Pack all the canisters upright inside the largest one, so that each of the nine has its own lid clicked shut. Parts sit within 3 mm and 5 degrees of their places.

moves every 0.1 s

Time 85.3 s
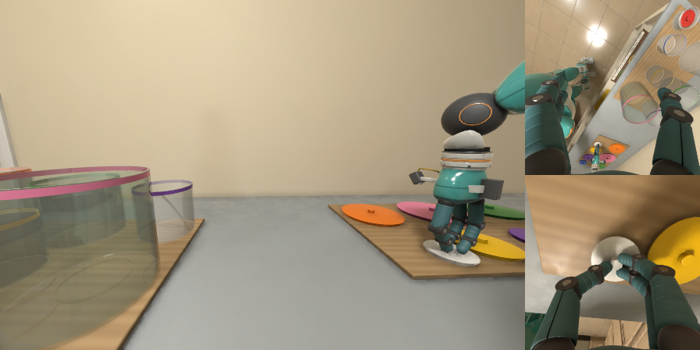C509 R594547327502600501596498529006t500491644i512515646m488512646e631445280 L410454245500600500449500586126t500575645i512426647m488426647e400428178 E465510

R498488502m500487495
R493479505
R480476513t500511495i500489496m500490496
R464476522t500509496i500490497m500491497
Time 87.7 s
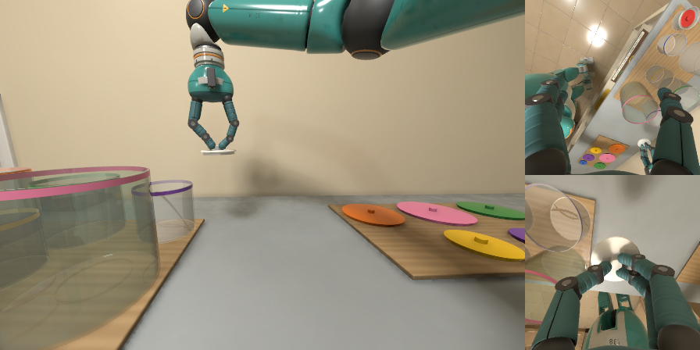C509 R478498347502600500596498529006t500490645i512515646m488512646e546456323 L410454245500600500449500586126t500575645i512426647m488426647e400428178 E465510

hold
hold
B501501502
B505506511
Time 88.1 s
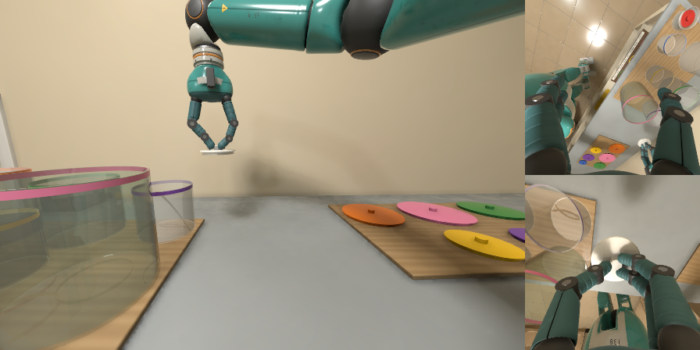C509 R478498347502600500596498529006t500490645i512515646m488512646e546456323 L410454245500600500449500586126t500575645i512426647m488426647e400428178 E465510

B512514526
B519522540
B524528550
B526532557
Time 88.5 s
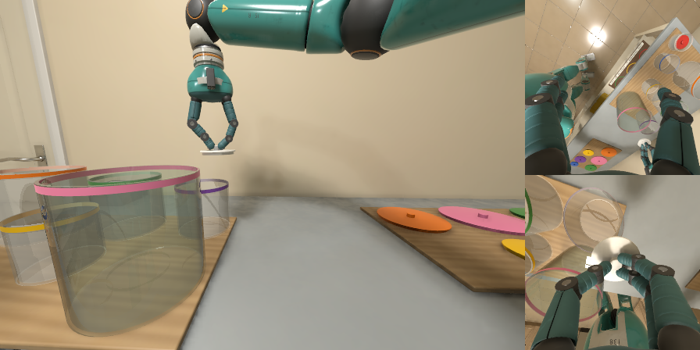C509 R478499347502600500596498529006t500490645i512515646m488512646e546456323 L410454245499600500449500586126t500575645i512426647m488426647e400428178 E465510

B527533560
B526532558
B523528550
B518522540
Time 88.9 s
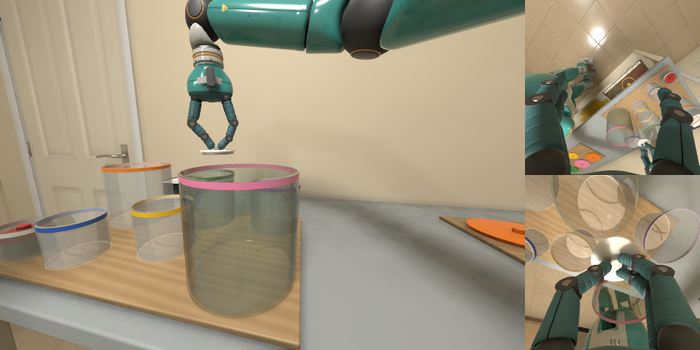C509 R478498347502600500596498529006t500490645i512515646m488512646e542456323 L410454245500600500449500586126t500575645i512426647m488426647e399428176 E465510

B512515527
B506507513
B506504510
B513507522
